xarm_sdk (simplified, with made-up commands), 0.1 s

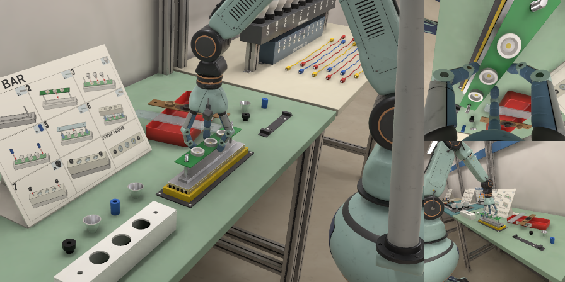R 391 42 83, 1 -2 -100, 100 -2 1, 55, tips 0 -38 146, 29 17 146, -29 17 146. Base. Camera -145 1024 647, 42 -79 -45, -87 -49 5
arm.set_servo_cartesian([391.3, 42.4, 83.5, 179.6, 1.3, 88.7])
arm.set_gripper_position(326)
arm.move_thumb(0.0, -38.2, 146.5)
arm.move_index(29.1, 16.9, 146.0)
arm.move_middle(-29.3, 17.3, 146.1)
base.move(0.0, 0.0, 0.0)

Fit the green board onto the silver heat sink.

arm.set_servo_cartesian([391.3, 42.4, 79.2, 179.6, 1.3, 88.8])
arm.set_gripper_position(233)
arm.move_thumb(0.0, -27.9, 144.4)
arm.move_index(26.0, 10.3, 144.7)
arm.move_middle(-27.0, 10.7, 144.9)
base.move(-0.1, -0.2, 0.0)
